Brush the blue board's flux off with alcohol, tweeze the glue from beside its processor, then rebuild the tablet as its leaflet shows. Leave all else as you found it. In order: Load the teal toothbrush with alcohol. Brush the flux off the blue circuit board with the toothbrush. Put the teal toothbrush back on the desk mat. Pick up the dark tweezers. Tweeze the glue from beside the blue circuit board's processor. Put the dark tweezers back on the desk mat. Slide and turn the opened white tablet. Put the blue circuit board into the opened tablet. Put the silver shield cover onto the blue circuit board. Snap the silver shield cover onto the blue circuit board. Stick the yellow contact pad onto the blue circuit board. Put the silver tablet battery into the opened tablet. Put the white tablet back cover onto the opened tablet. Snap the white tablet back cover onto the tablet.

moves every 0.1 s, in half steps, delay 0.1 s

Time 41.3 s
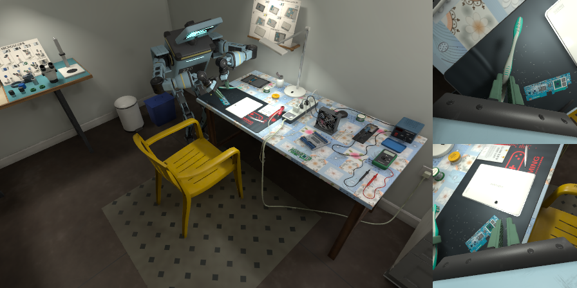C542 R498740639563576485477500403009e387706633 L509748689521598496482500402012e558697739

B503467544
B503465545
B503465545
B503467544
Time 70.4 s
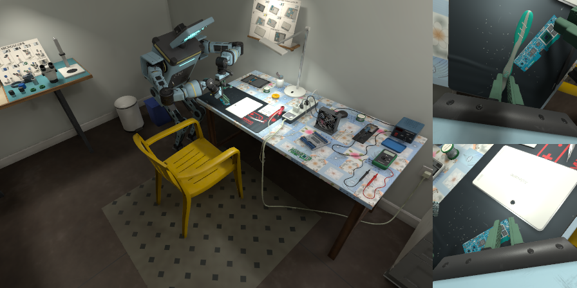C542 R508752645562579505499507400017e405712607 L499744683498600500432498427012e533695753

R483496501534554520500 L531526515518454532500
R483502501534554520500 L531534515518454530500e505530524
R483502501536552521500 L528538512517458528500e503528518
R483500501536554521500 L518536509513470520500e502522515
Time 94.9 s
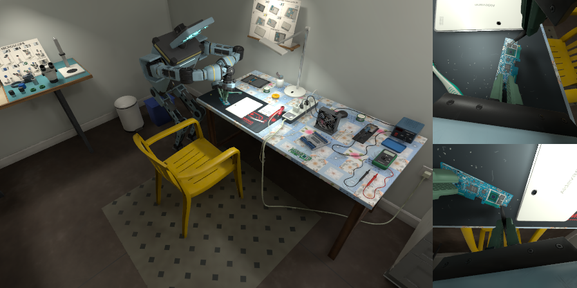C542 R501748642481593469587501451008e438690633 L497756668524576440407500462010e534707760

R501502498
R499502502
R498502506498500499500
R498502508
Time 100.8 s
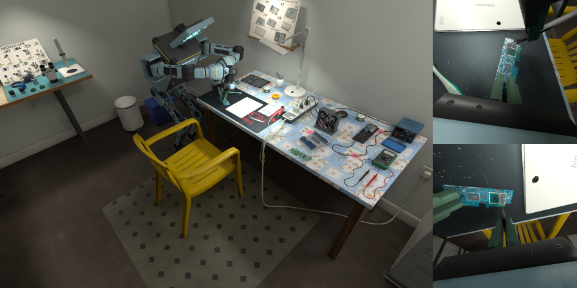C542 R498748645468591474565500424008e442687638 L497756668524576440407500462010e534707760

R499502504
R500504500
R501502496
R502502494
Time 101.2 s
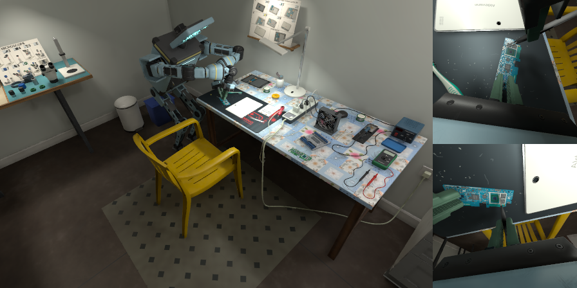C542 R498748645468591474565501424008e442687638 L497756668524576440407500462010e534707760

R501502498
R499502504
R498502508
R498502508
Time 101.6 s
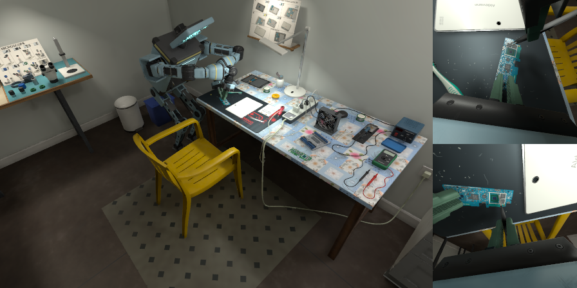C542 R498748645468591474565500424008e442688638 L497756668524576440407500462010e534707760

R499502504
R500502500
R501502496
R502502494
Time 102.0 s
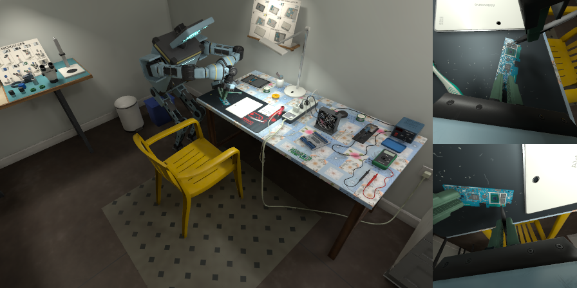C542 R498748645468591474565501424008e442687638 L497756668524576440407500462010e534707760

R501502498
R499502504
R498502506
R498502508
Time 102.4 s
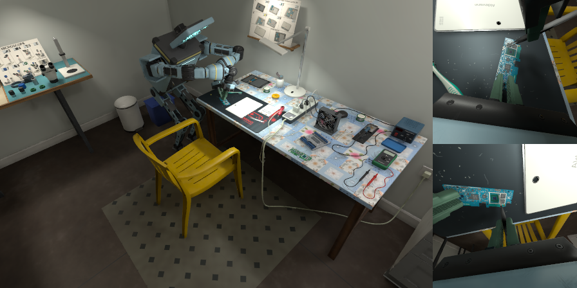C542 R498748645468591474565501424008e442688638 L497756668524576440407500462010e534707760

hold
hold
hold
R498502506
R498502508
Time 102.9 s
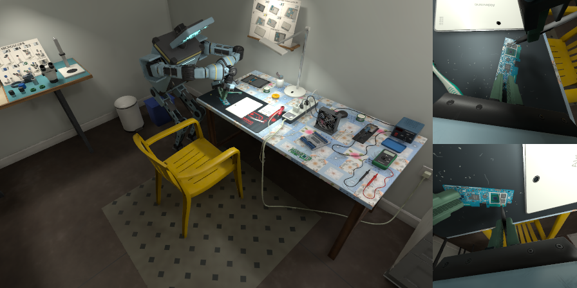C542 R498748645469591473565500424008e442688638 L497756668524576440407500462010e534707760

R498502508
R497502510
hold
hold
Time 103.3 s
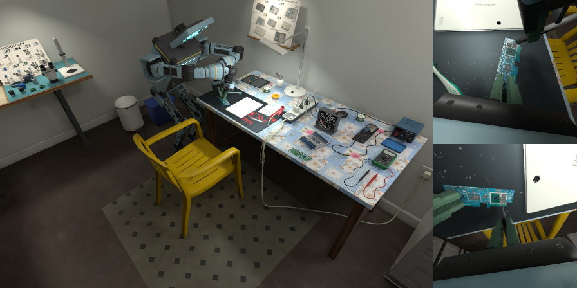C542 R498748646469591472564499424008e442687638 L497756668524576440407500463010e534707760

hold
R501502504
R502502501
R502502499
R502500499
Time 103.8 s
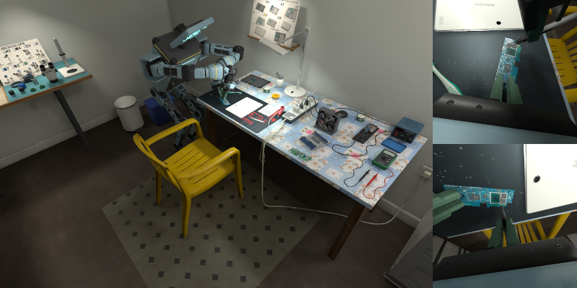C542 R498748645468591473565500424008e442688638 L497756668524576440407500463010e534707760

R500498500
R499496502
hold
R500498500
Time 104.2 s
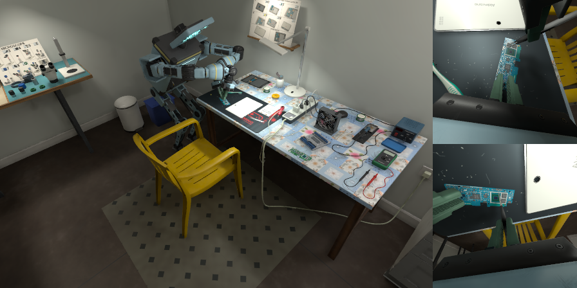C542 R498747646468591474565501424008e442688638 L497756668524576440407500463010e534707760

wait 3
R502504501
R501506502
R499506502
hold
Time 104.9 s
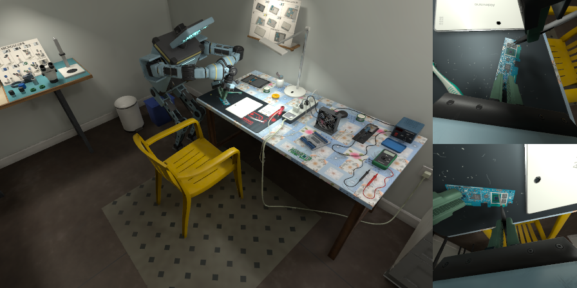C542 R498748646468591474565501424008e442688638 L497756668524576440407500463010e534707760

hold
hold
R499502502
R499502504
R499504504
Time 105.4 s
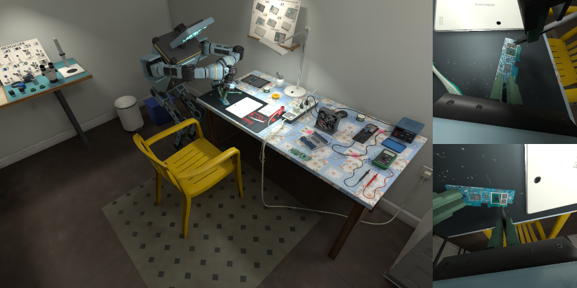C542 R498748646468591474565501424008e442688638 L497756668524576440407500463010e534707760

hold
R501502498
R504502495
R504502493
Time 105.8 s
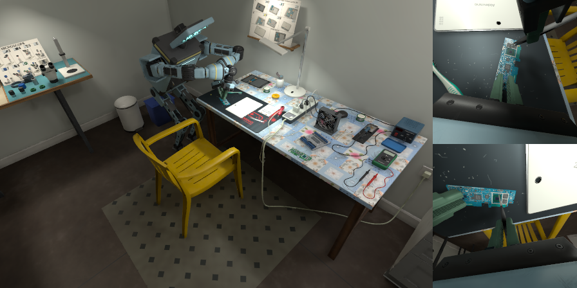C542 R498748646468591474565501424008e442688638 L497756668524576440407500463010e534707760

hold
R498502499
R496502505
R498502506
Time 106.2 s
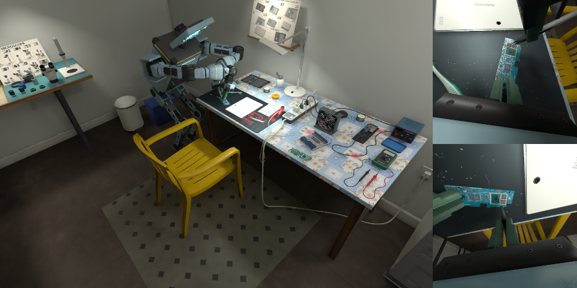C542 R498748646468591474565501424008e442688638 L497756668524576440407500463010e534707760

R499502504
R501502498
R502502494
R502502492
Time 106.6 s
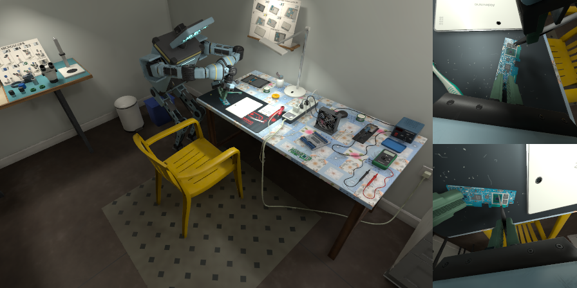C542 R498748646468591474565501424008e442688638 L497756668524576440407500463010e534707760

hold
R500502500
R499502504
R498502506
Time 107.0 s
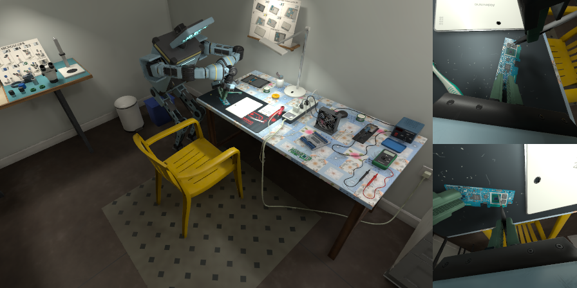C542 R498748646468591474565501424008e442688638 L497756668524576440407500463010e534707760

hold
R500502500
R501502496
R504502493
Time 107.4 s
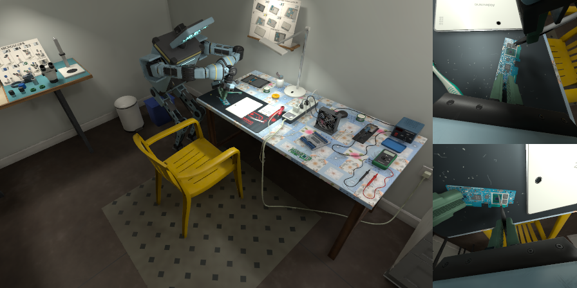C542 R498748646468591474565501424008e442688638 L497756668524576440407500463010e534707760

R502502494
R500500500
R499500504
R498502506
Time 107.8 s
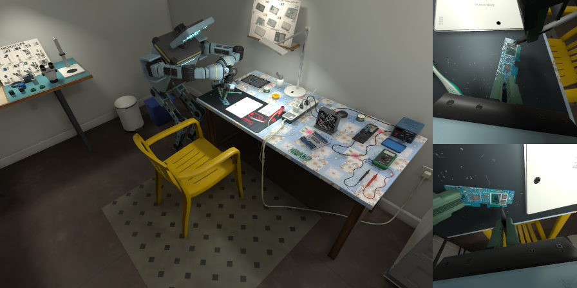C542 R498748646468591474565501424008e442688638 L497756668524576440407500463010e534707760

hold
R501502498
R501502496
R502502492
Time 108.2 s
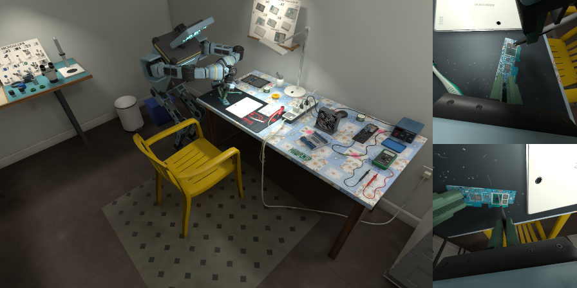C542 R498748646468591474565501424008e442688638 L497756668524576440407500463010e534707760

hold
R500502500
R499500504
R498502508
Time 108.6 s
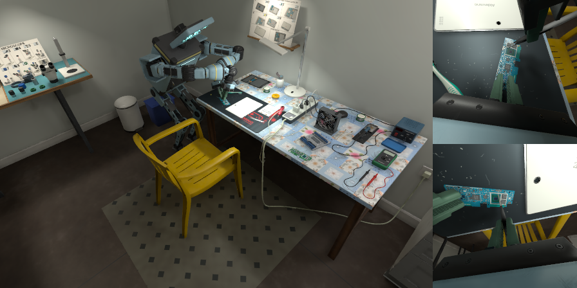C542 R498748645468591474565501424008e442688638 L497756668524576440407500463010e534707760

R499502504
R501502498
R502502494
R502500492
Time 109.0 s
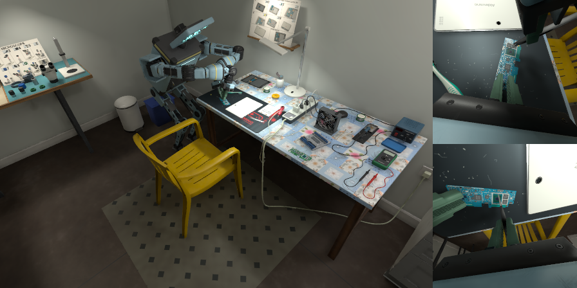C542 R498748646468591474565501424008e442688638 L497756668524576440407500463010e534707760

hold
hold
hold
R500484500502496501500e498484499 L500490500
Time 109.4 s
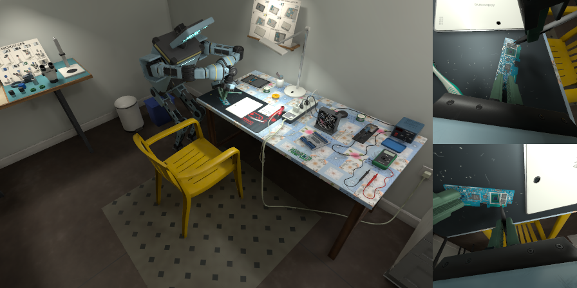C542 R498748645468591474565501424008e442688638 L497756668524576440407500463010e534707760

R496468499506490502500e493466496 L491472502501496502538
R487466502516472503500e481468478 L467450507502488509500
R477478506528456504500e473480463 L439444516504480516500
R472496504534448506500 L420452523506472523500
